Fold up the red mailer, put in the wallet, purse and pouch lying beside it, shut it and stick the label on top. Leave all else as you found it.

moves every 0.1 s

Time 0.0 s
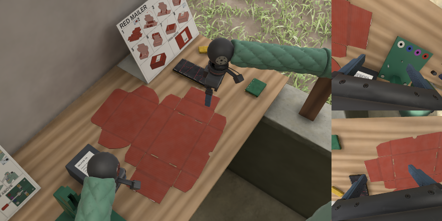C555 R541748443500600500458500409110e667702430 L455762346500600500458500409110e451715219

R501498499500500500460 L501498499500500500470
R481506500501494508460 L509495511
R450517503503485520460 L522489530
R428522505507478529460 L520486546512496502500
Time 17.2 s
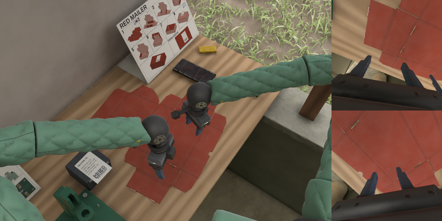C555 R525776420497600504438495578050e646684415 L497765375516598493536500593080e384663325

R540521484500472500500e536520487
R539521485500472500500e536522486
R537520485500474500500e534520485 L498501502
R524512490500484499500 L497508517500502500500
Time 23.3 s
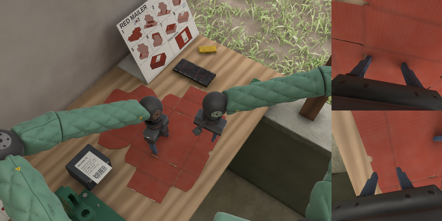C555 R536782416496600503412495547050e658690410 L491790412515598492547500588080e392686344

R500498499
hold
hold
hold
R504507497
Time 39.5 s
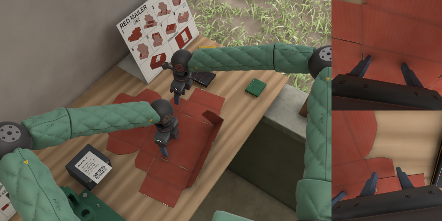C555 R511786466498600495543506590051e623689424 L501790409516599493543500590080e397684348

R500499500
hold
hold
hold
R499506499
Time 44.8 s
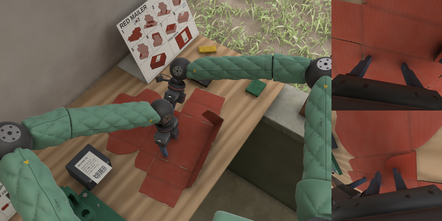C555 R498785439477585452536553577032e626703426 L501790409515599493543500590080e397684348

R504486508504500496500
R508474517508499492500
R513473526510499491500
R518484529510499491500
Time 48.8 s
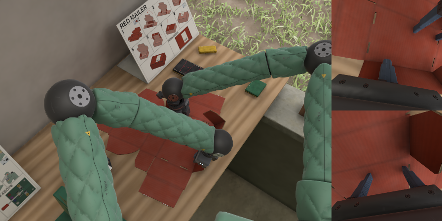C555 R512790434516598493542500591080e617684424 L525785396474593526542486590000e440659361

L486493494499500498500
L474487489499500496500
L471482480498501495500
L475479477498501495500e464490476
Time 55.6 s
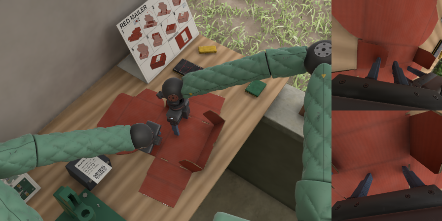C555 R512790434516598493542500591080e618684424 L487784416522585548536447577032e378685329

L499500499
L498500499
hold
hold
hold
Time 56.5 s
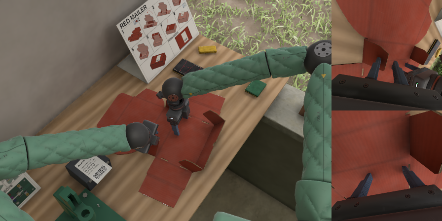C555 R512790434516598493542500591080e618684424 L484775410522585548536447576032e374679321

L499473471e492485479
R499511499 L511469477499502501500e503479491
R503502503 L525472482499511510500e521466510
R507490508 L532478484498520520500e539455525
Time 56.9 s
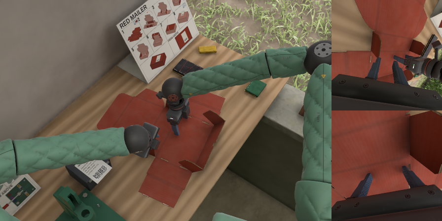C555 R512790434516598492542500591080e618684424 L486765401522585547539448576032e375669317

R510480513 L537489484498525525500e550455535
R510471514 L540496482498527526518e555459538
R509474518499500498500 L540500481498527526500e560465540
R507482522497500494500 L538503481498526525500e564470539
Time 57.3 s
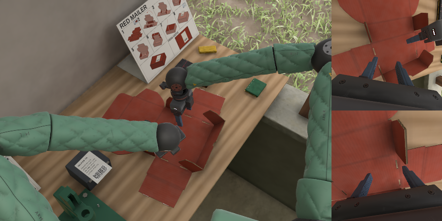C555 R516781441517598492542500591080e623680422 L503762394504592540581474552050e398650330

R498490525495500489500 L537504483498526525500e567474537
R488495523495500487480 L535504484498526525500e569477533
R479499518494500485500 L537503484498527526500e575478530
R477501512494500486500 L537503484498526525500e575482526
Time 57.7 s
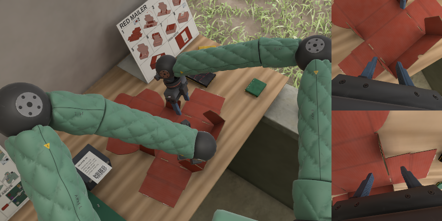C555 R513779451533593484543500590062e607680425 L518764387485591540598509517050e428638342

R476506508494500486500 L538502484498526525500e576485522
R477509508495500486500 L538503485498526525500e577489518
R478515506494500486500 L533510491498526525500e574497517
R480516505495500487500 L524519499498524523500e566506518
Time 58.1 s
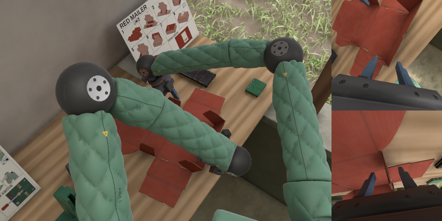C555 R504783455550583476543500590060e585685427 L533766382469583546588543480050e461631349

R487512503497499491500 L508528509499518517500
R495503501 L492531517500509509500e507531525
L485533520500504503500e480544530
R499498498500500500500 L485532519e470549530
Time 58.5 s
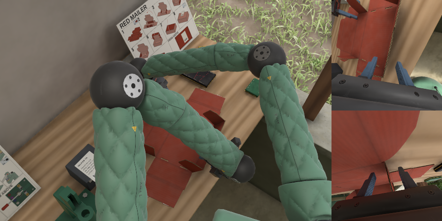C555 R501786456557578473542500591060e575688427 L533779388464578551574557465050e470641357

L489521512e477534519
Le489517508
hold
hold
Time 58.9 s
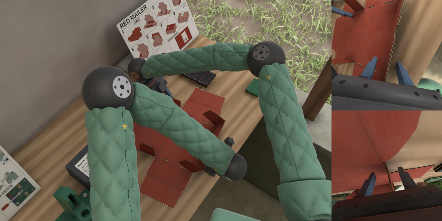C555 R501786456557578473542500591060e576688427 L530784391464578551574557465050e465648362

hold
L499499499500500500500
hold
R499500499
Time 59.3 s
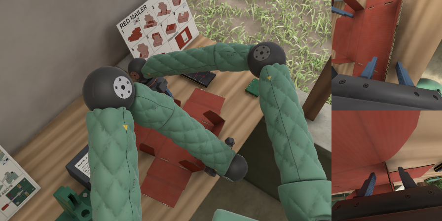C555 R501786456557578473542500591060e576688427 L530784391464578551574557465050e465648362

L500499499
hold
hold
hold
R499498499500500500460 L500499499500500500460
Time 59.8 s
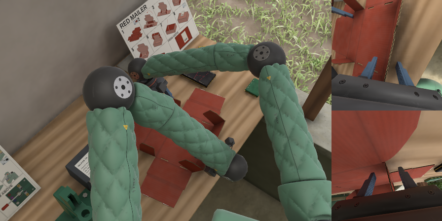C555 R501786456557578473542500591060e576689427 L531784391464578551574557465050e465648362

R500498499500500500460 L500499499500500500460
R500498499500500500460 L500498499500500500460
R500498499501500500460 L500498499500500499460
R500498499501500500468 L500498499500500499474
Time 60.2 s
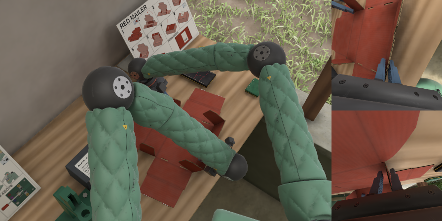C555 R501786456557578474542500591018e576688427 L531784392465579551575556465009e465648362

R500498499500500500500
R500498500
R500498500500500501500 L501498499500500499500
R501496499503500507500 L500498499498500496500
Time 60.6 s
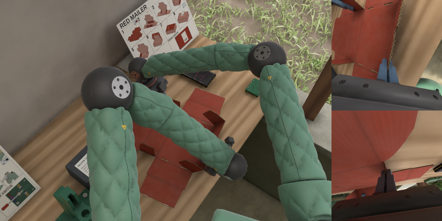C555 R501786456557578473542500591002e576688427 L531784392465579551575556465003e464649362

R502493498506500513500 L499498499497500493500
R504492497508500517500 L498498499496500491500
R504492497509500518500 L497498499496500491500
R504492497508500518500 L497498500496500491500
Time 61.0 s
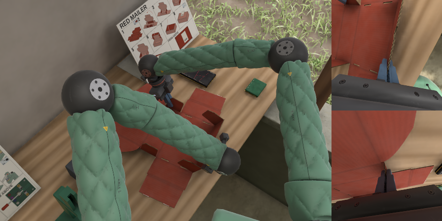C555 R502783456536592484542499591002e591684427 L530784392476586546581543461003e453651361

R504493496507500517500 L497499500497499492500
R505495496507500517500e539500498 L497499500497499492500
R507495495508500518500 L496499500496500492500
R507494495508500518500 L496499500496499492500
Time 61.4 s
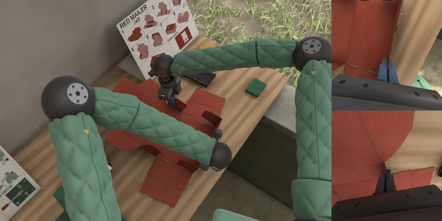C555 R504781455513599495543499590002e609681425 L529783392487591540586531459003e441654359

R507495494507500518500 L496500501497499492500
R508495495507500517500 L496500501497499492500
R508496494507499517500 L496500501496499492500
R508497494507499516500 L496501501497499492500e475516496
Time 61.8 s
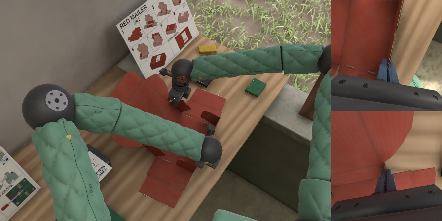C555 R507779454487599507543499590002e628684421 L529783392498594535589517457003e429658357

R509498494506499516500 L496501501497499492500e476514495
R509499494506499516500 L495501501497499492500
R510500493507500516500e536518490 L495502501497499491500
R510501493507500516500e534517489 L495502501497499492500
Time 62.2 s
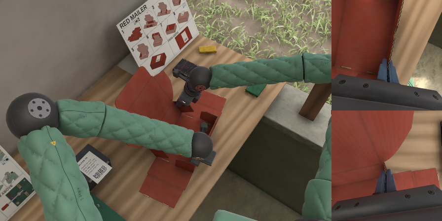C555 R510778452464591518543499590002e645689416 L528783393511595529590503457003e419663354

R510502493507499516500 L495502501497499492500
R509504494507499516500
R509505494507500515500 L497502501500499499500
R509506494507500515500
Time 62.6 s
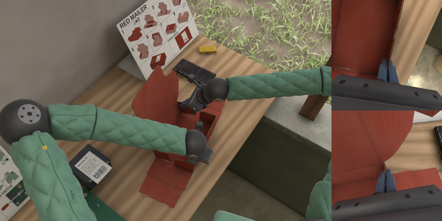C555 R513777451443577528543499590002e661697410 L527783393516595527590497457003e413666352

R509506494506499515500
R508507494507499516500
R507508495506500515500
R504507496504500509500
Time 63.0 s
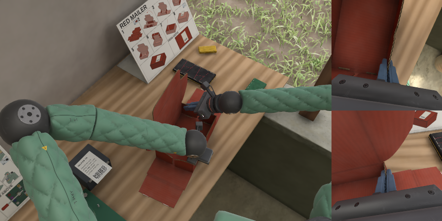C555 R516778449428560534543500590002e674711403 L527783393516595527590497457003e413666352

hold
hold
hold
R509503498500507501500e507510496 L492499499500507500500
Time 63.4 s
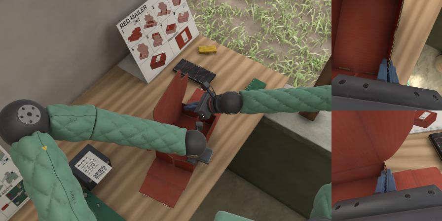C555 R516778449428560535543499590002e674711402 L527783393516595527590497456003e413666352

R518500499500515501500e511517492 L487497498500515500500
R524500502500519501500e513520490 L483496502500519500500
R524500505501518501500e511515492 L485496508500518501500
R525500509501519501500e507511495 L485497515501519500500
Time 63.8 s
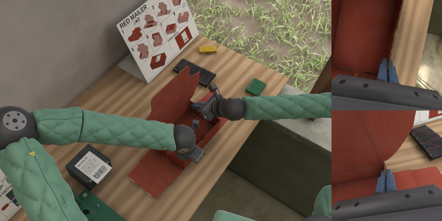C555 R524778451438560551564500577002e679717399 L521782394522595522577497436003e406667347

R524499511501519501500 L485498519501518500500
R523500511501519501500 L484498522501518499500
R522500510501518501500 L484498523501518499500
R521500508502518501500 L484498525501518500500
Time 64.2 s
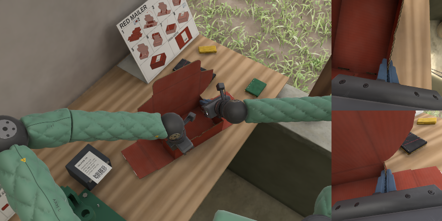C555 R535778457457560568584500554002e680719398 L515782404527595514554497416003e399673345

R521500507502518501500e496504503 L485499526501518500500e491525503
R520503505501518500500 L486501527501518500500e493527505
R518505504501517500500 L487504525501517500527e496528507
R511505501501510500500 L491503516501511500500e499521506
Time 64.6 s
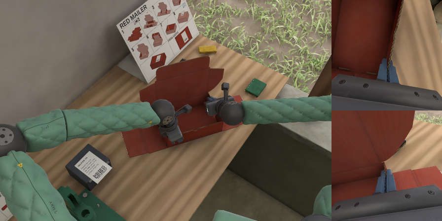C555 R542778460475560576595500531002e678720399 L509783414531595507531497405003e394683345

R504505498501504501500 L496502508
hold
R501505498
hold
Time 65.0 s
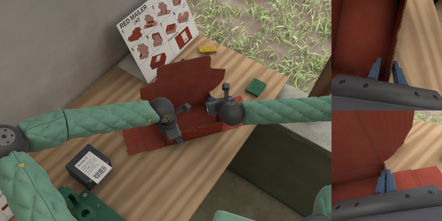C555 R543778460476560577595500530002e678720399 L509784415530595507529498404030e395684346

L498495498
L493479497
L486461496499498500500
L477454497496491498500e482486478
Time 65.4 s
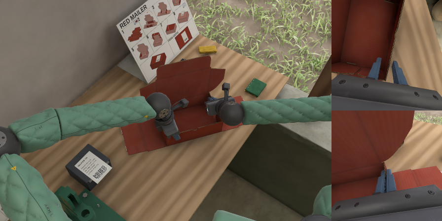C555 R543778460476560577595500530002e678720399 L505774415530595507532497405030e392681342

L469459499493482495470e479489475
L460473502490476493500e476498474
L452484505489472493500
L449494507488471493500
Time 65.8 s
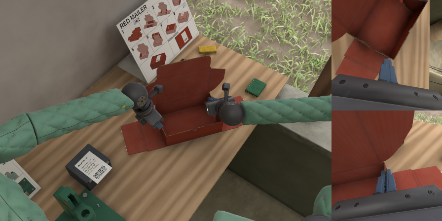C555 R543778460476560577595500530002e678720399 L488764416537593505561480424000e382677330

L450496508489471493500
L451499508489471492500
L450504506488471492500e481511478
L452513505488471493500
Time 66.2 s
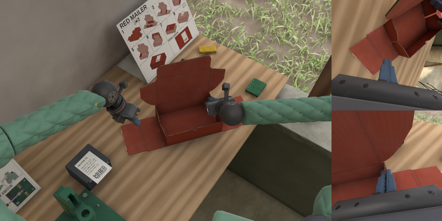C555 R543778460476560577595500530002e678720399 L468765420544589507583462459000e372681319

L457522504489472493500
L461531503489471493500
L465536501489471493500
L466539501489471493500
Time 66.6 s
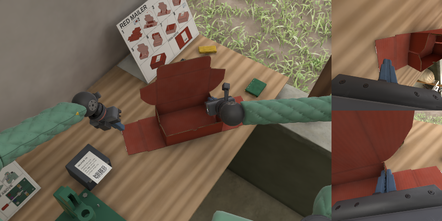C555 R543778460476560577595500530002e678720399 L454776422549587511587451497000e366687312

L470537500489473493500e493520496
L481524500493482496500e497513500
Le501505504
L500499499
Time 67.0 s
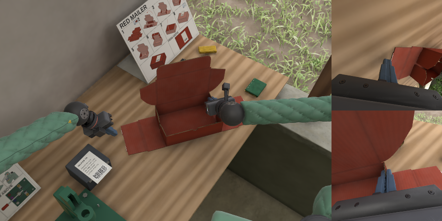C555 R543778460476560577595500530002e678720399 L446787422551585515581447524000e364691310

hold
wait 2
L500498499
L501498499
hold
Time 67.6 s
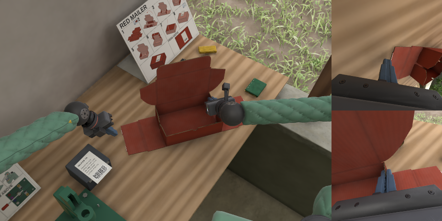C555 R543778460476560577595500530002e678720399 L446787422551585515581447524000e364691310

hold
hold
Le499511503
Le496521501
L500499499e494529499
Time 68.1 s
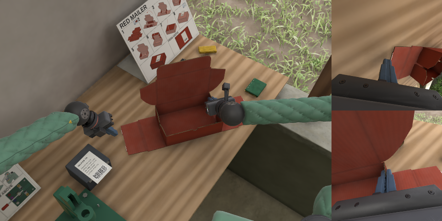C555 R543778460476560577595500530002e678720399 L446787422550585515582447524000e363693309

Le493533497
Le494534498
Le495533498
Le495534497
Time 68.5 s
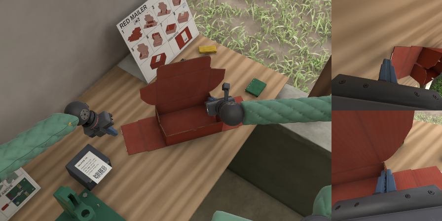C555 R543778460476560577595500530002e678720399 L446787422550585515582447524000e360705307

Le497533499
Le498527499
L500500499
hold
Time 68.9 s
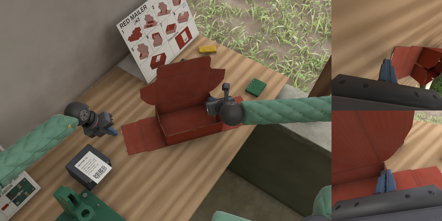C555 R543778460476560577595500530002e678720399 L446787422551585515581447524000e358714305

hold
hold
R502505499501500502500 L502500498
R503505499500500505500 L504502497500499500500
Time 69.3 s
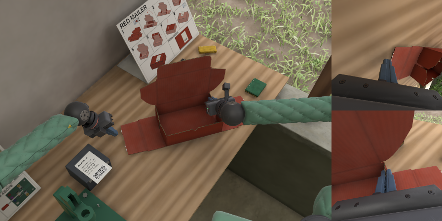C555 R543778460475560576595502530002e679720399 L446787422551585515581447524000e358714305

R503505499499500506500 L505504496
R503505499500500506500 L506503497500499500500
L508501499
L511500501
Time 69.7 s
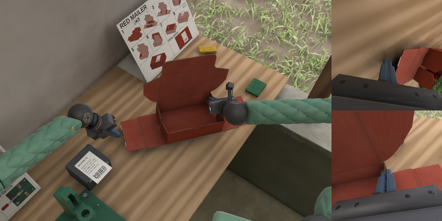C555 R544778460471559575595508530002e681721397 L449789421550585516581447525000e358714306

R501505499 L512499503
L512497503501500499500
L511486503502499497500
L510476502504498495510
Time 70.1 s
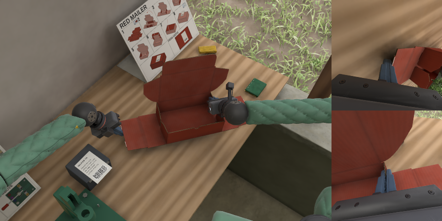C555 R544778460471559575595508530002e681721396 L453786423552583517580445525000e360714308

R500505499502500499500 L514470504506497493509
R499505498502500498500 L519472505507497492517
R498505498502500497500 L522473506508497492500
R498505498502500497500 L523476506508497491529
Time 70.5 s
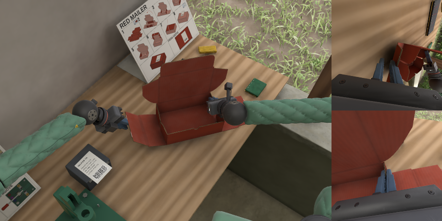C555 R544778460473560576595505530002e680721397 L460776425559576526573436523016e358715306

R498505498503500497500 L525481507507496493500e504503508
R499505499503500497500 L526489507506496495517e505500511
L527492508505496497500
L527494508505496497513
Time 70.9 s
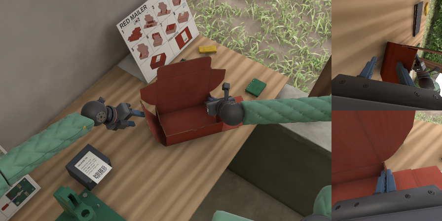C555 R543778460476560576595500530002e678720399 L470770428563569536566428521053e360713309

L528500508505496499500
L528502509505495501497
L528505508506493505500
L526507507506492508495
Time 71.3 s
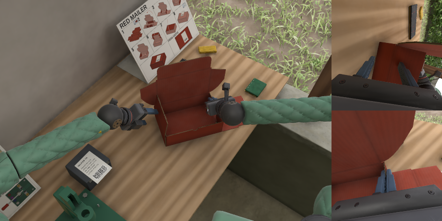C555 R543778460476560576595500530002e678720399 L483772432557567547567428521061e365708316

L523504506505493511500e523468530
L520501505503493514500
L517498504502494516500
L515499504501495516500
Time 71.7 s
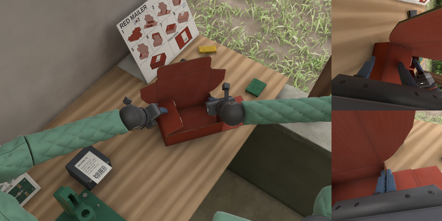C555 R543778460476560576595500530002e678720399 L491772434539573555577441524061e373696327

L511501503500497516500e525482527
L508502502499497517500e528478527
L504503501498498517500
L502505500497498517500
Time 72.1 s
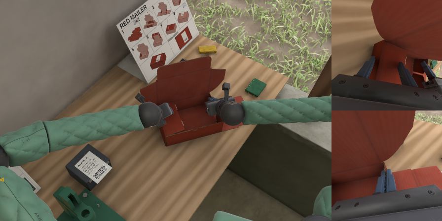C555 R543778460476560576595500530002e678720399 L494773436522580556586457527061e384688337

L500506499497498517500
L500506499497499517496e530482523
L499508499496500517500e532482523
L499508498495500516495
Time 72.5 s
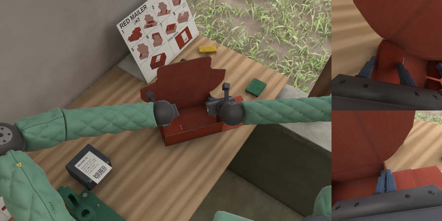C555 R543778460476560576595500530002e678720399 L494777436499585552594483529055e395679344

L498510498495500516500
L496511498495500516491
L490517495495500515500
L485520494496500513500e519500514
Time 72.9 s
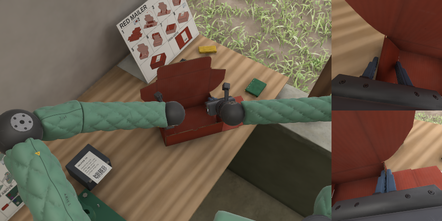C555 R543778460476560576595500530002e678720399 L492782435481586546595505530046e406675351

L487514495497500508500
hold
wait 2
L499499498500499500460
L499499498500500500460
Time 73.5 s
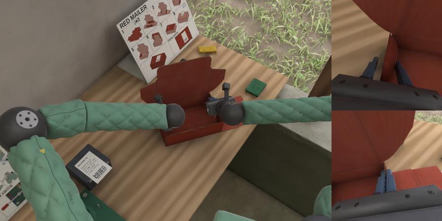C555 R543778460476560576595500530002e678720399 L490785434477586545595510530046e408674353

L499499498500500500460
L498499498500500501460
L495500498500499501490
L495501498499499503490
